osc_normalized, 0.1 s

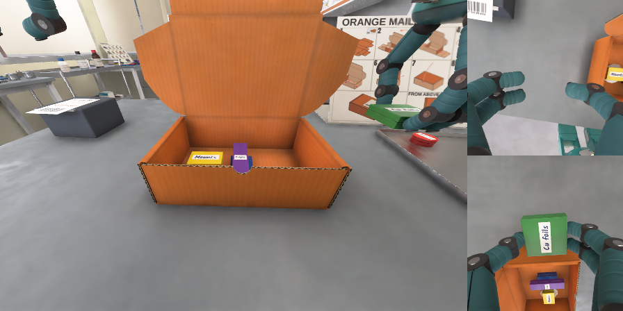R 395 -219 124, 0 -1 -100, -100 6 0, 47, tips 0 -32 145, 12 32 146, -12 33 146. L 416 247 198, 26 3 -97, 1 -100 -3, 45, tips 0 32 130, 12 -30 130, -12 -30 130. Base. Head 0 34. Camera 196 0 188, 83 0 -57, 0 -100 0

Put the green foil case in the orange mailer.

[0.018, 0.141, -0.001, 0.006, -0.006, 0.013, 0.49, 0.000, 0.000, 0.000, 0.000, 0.000, 0.000, 0.000, 0.000, 0.000, 0.000, 0.000, 0.000, 0.000, 0.000, 0.000, 0.29, 0.000, 0.000, 0.000, 0.000, 0.000, 0.000, 0.000, 0.000, 0.000, 0.000, 0.000, 0.000, 0.000, 0.000]
